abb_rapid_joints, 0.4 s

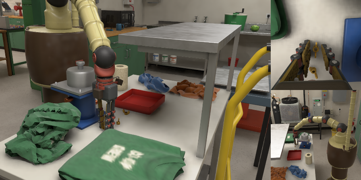R joints 27 72 18 41 0 49 65, 727 -353 21, -1 0 -100, -100 3 1, 28. Torso joints 364. Camera 1329 -1020 483, -54 78 -33, 82 57 3
MoveAbsJ [27.0,71.8,18.2,40.8,0.2,49.2,64.7], vmax, fine, tool0;
g_MoveTo 27.6;
Set_torso [363.8];

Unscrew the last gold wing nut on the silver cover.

MoveAbsJ [26.9,68.0,18.9,43.3,0.2,49.9,62.7], vmax, fine, tool0;
g_MoveTo 37.6;
